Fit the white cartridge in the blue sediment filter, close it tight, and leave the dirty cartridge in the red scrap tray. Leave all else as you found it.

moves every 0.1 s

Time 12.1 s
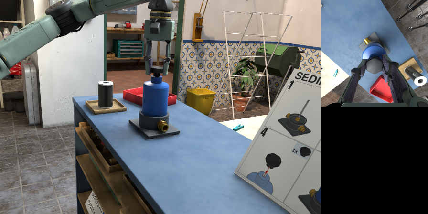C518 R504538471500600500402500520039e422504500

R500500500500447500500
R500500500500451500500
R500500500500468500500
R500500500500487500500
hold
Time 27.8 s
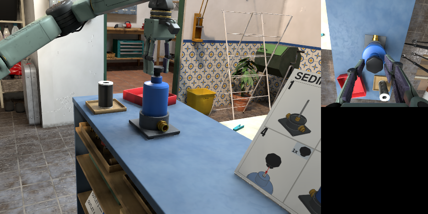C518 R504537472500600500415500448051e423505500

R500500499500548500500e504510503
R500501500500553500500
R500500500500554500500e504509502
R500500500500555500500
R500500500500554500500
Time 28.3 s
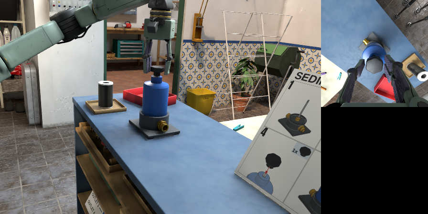C518 R504537471500600500408500539051e426510502

R500501500500554500500e504509502
R500500500500554500500
R500500500500554500500e504506500
R500500500500555500500
R500500500501554500500e501502500
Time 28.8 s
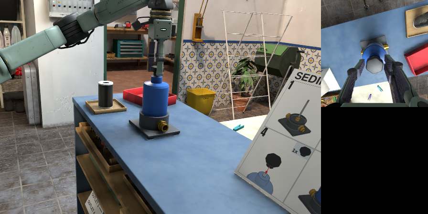C518 R504537472500600500484500599051e428515503

R500500500501554500500e498496499
R500500500500553500500
R500500500500555500500e503504500
R500501500500554500500e499497500
R499500500500553500500e497494500
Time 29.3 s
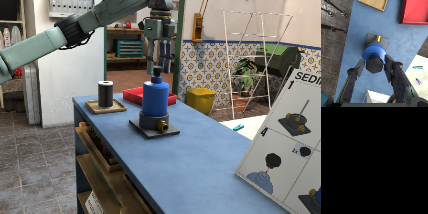C518 R504537471500600500574500567051e428514502

R500499500500554500500
R501500500500554500500e503504500
R500501500500555500500e498496500
R499500500501554500500
R500499500501554500500e501503500
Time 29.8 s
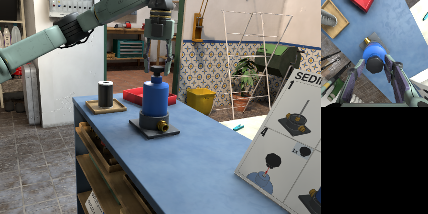C518 R503537472500600500596500473051e428514502

R501500500500554500500e500500500
R500500500500554500500e497495500
R499500500500553500500
R500500500500554500500e502505501
R501501500500544500478
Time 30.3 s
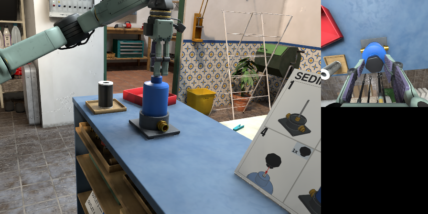C518 R503537471500600500529500404051e428515502

R500500500500523500500
hold
hold
R500500500500487500500
R500500500500466500500e497494499
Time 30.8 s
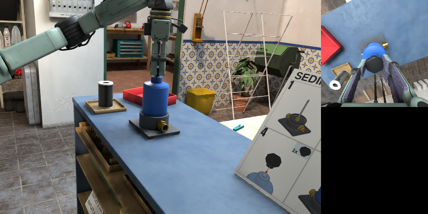C518 R503537472500600500516500401039e429516503

R500500500500451500500
R500500500500446500500e495491499
R500500500500446500500
R500500500500446500500e495490499
R500500500500446500500
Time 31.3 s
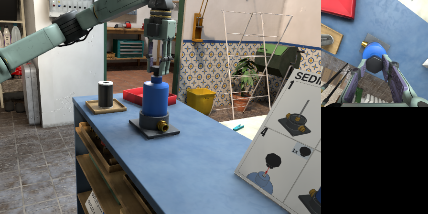C518 R503537471500600500585500447039e426511502

R500500500500445500500e495490499
R500500500500445500500
R500500500500445500500e494489498
R500500501500446500500
R500500501500445500500e493488497
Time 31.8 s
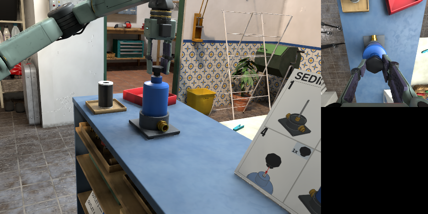C518 R504537471500600500585500553039e424506501

R500500500500446500500e497496499
R499500500500446500500
R499500500500445500500
R499500500500446500500e500501500
R499500500500446500500
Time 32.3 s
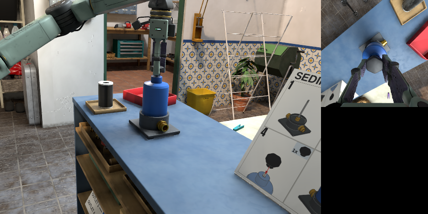C518 R504537471500600500501500600039e423504500

R499500500500446500500e500500500
R499500500500446500500e501501501
R499500500500445500500
R499500500500446500500e501502501
R499500500500446500500
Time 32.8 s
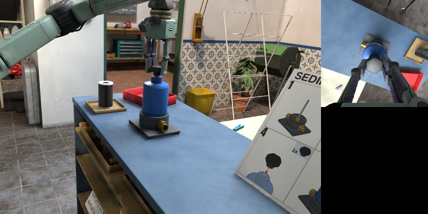C518 R504537472500600500416500555039e423504500

R499500499500445500500
R499500499500445500500e501500500
R499500499500446500500
R499500499500445500500
R500500499500458500500e496492497
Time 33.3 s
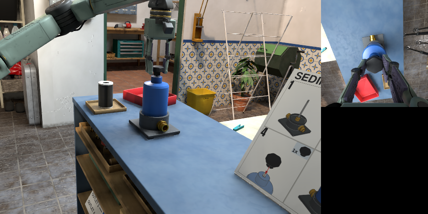C518 R504537472500600500409500458039e422503500

R500500499500479500500
hold
hold
R500500499500500500513
hold
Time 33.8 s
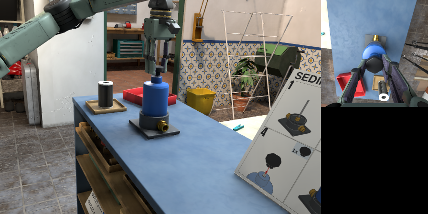C518 R504537472500600500419500442040e422502499

hold
hold
R500500501500504500500
R500500501500522500500
R500500500500542500500e503509503
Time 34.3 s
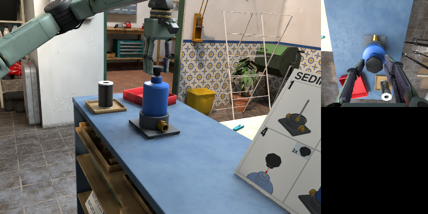C518 R504536472500600501411500454052e422503500

R500500499500552500500
R500500500500555500500e505510503
R500500500500555500500
R500500500500553500500
R500501500500555500500e505509502
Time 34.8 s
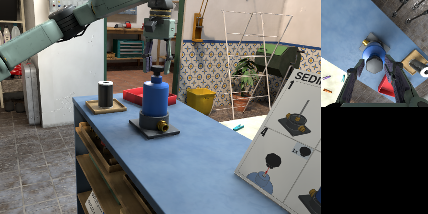C518 R504536471501600500412501548052e425509502

R500500501500555501500
R500500500500555500500
R500500500500554500500e505508501
R500501500501555500500
R500500500501554500500e504506500
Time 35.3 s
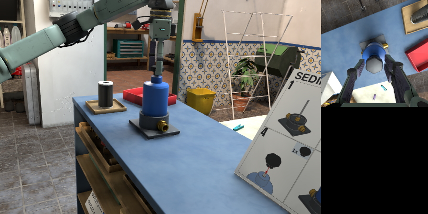C518 R504536472500600500493500600052e427513502

R500500499500555500500
R500500500500554500500e499497499
R500500500500554500500e497495499
R500499500500553500500
R500500500500555500500e502503500
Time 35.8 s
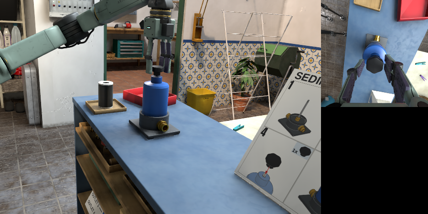C518 R503536471500600500581500559052e428514502

R500501500500554500500e498495500
R499500500501553500500
R500500500501555500500e502503500
R501501500500554500500e499499500
R500500500500555500500e497495500
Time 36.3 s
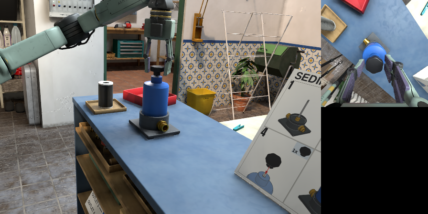C518 R504537471500600500593500464052e428514502

R499499500500555500500
R500500500500554500500e503505500
R501501500500553500500e498497500
R500499500500551500477e497494500
R499499500500533500500
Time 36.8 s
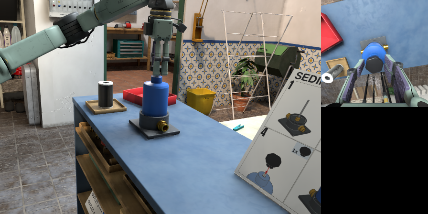C518 R503536471500600500522500402050e428513502

R500501500500515500500
hold
R501500500500496500500
R501500500500476500500
R501500500500456500500e496491498
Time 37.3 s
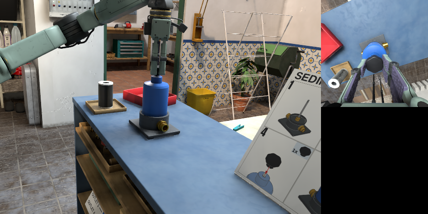C518 R503536471500600500522500402039e428514502

R501500500500445500500
R501500500500443500500e494491499
R501500500500443499500
R501500501500443500500e494489498
R501500501500444500500
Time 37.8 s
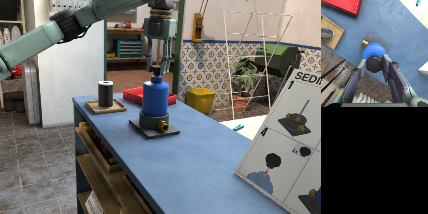C518 R503536471500600500595500468039e425508501

R500500501500444499500e493489499
R500500501500444500500
R500500501501443500500
R500500501501443500500
R499500501500444500500
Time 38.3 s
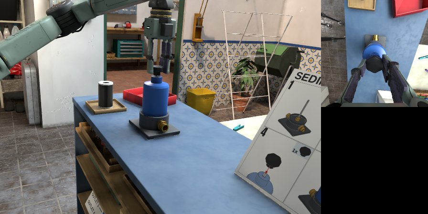C518 R504536471500600500576500565039e423504500

R499500501500444500500e500502502
R499500501500444500500
R499500500500444500500e501502501
R499500500500443501500
R498500500500444501500
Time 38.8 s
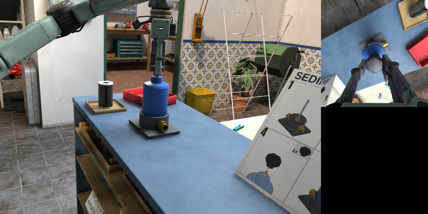C518 R504536472501600500484500599039e423504500

R498500500500444501500e500501500
R498500500500444501500
R498500499500444500500e501502501
R499500499500444500500
R499500499499444501500
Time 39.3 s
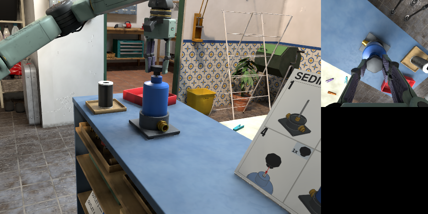C518 R504536472500600501407500536039e423504500

R499500499499444500500e501502501
R499500499500449500500
R500497499500467500500
R500495499500488500500
R500496499
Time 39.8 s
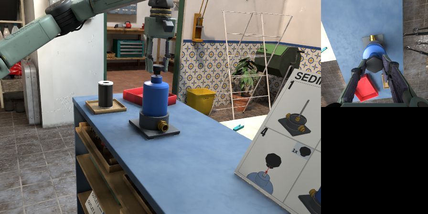C518 R504535472500600500406500467039e423503500

hold
R500499500
hold
hold
hold
R500493498500502500500
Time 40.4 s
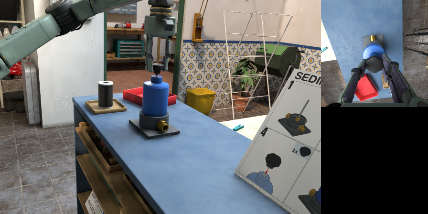C518 R504535471500600500406500467039e423503499

R500488494500504500500
R501493485500510500500
R502504477500515500500
R502513472500518500500
R502517471500519500500
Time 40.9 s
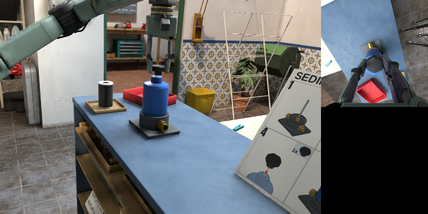C518 R505535461500600500400500491039e426504496

R502519471500519500500
R502520473500518500500e510508495
R502521472499519500500e510508495
R501521471499519500500
R502521471500519500500
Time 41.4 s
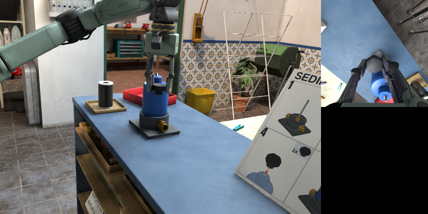C518 R506546446500600500403500525039e432509494

R502522472500519500500
R502523472500519500500
R502524472500518500500
R502527472500518500500e512514491
R502532473499518500500e512515491
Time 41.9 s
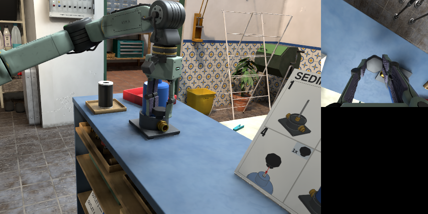C518 R508560431500600501418500557039e440517489

R501539475499517500500e511519494
R501544480500514500500e511523496
R501542488500508499500e508520499
R501533496e503516504
R500524499499501500500e501511504
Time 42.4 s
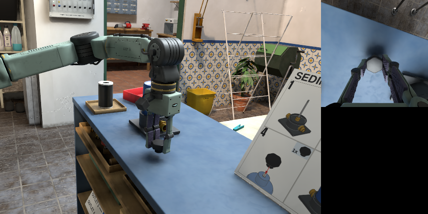C518 R508580424500600500428500570039e445527487

R500515500e501507502
R499508500500500500500
hold
hold
hold
R500502501500500500517
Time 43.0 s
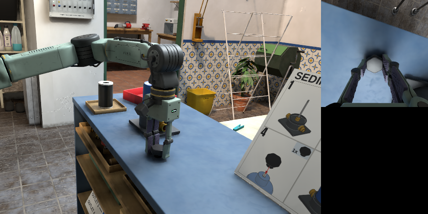C518 R508583423500600500429500570039e445528488

hold
hold
hold
hold
hold
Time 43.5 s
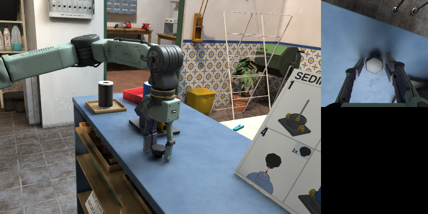C518 R508583424500600500429500570056e445529488

R500494500
R500484500
R500470500
R500459500
R500451503501501500500e496476492
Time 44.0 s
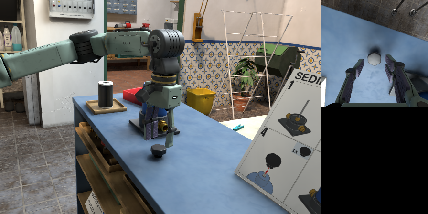C518 R508572424501600500429501570056e444524487

R500449505501502499500e494474493
R499450509500503499540e492476496
R499452514500505498540e490478499
R499453523501508497540e488480504
R498458530502510496540e485483510
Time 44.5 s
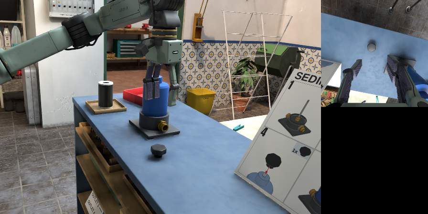C518 R508548429503600500434502575065e439511486

R498468537502513495539e482488518
R498479543503515494500e479494525
R498488547503516494500e479500529
R498495546504516494500e478503530
R498498546504516494500e477505529
